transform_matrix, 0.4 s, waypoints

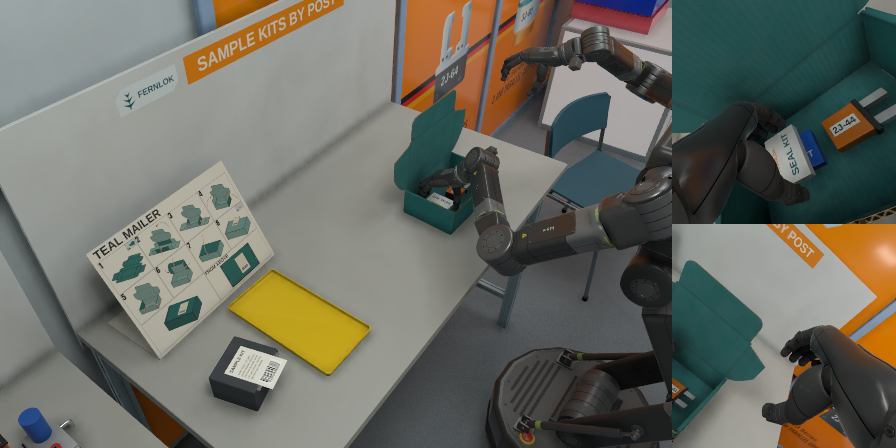R 494 -189 340, 36 9 -93, 91 19 37, 67, tips 15 6 124, 21 88 125, 4 88 125, -12 89 122, -27 90 109. L 561 45 36, 3 0 -100, -100 0 -3, 86, tips 15 4 124, 21 -98 125, 4 -97 125, -13 -98 122, -27 -95 107. Base. Camera -64 1257 1125, 49 -57 -66, -77 -64 -2
right matrix: -0.206 0.910 0.361 0.494 0.979 0.187 0.085 -0.189 0.010 0.371 -0.929 0.340; gripper: 0.067; thumb: 0.015 0.006 0.124; index: 0.021 0.088 0.125; middle: 0.004 0.088 0.125; ring: -0.012 0.089 0.122; little: -0.027 0.090 0.109
left matrix: 0.000 -0.999 0.034 0.561 -1.000 0.000 0.002 0.045 -0.002 -0.034 -0.999 0.036; gripper: 0.086; thumb: 0.015 0.004 0.124; index: 0.021 -0.098 0.125; middle: 0.004 -0.097 0.125; ring: -0.013 -0.098 0.122; little: -0.027 -0.095 0.107
base: 0.000 0.000 0.000

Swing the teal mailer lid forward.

right matrix: -0.206 0.910 0.360 0.494 0.979 0.188 0.084 -0.189 0.009 0.370 -0.929 0.340; index: 0.021 0.087 0.125
left matrix: 0.000 -0.999 0.034 0.561 -1.000 0.000 0.002 0.045 -0.002 -0.034 -0.999 0.051; gripper: 0.089; thumb: 0.016 0.005 0.124; middle: 0.004 -0.098 0.125; ring: -0.013 -0.099 0.121; little: -0.028 -0.099 0.105
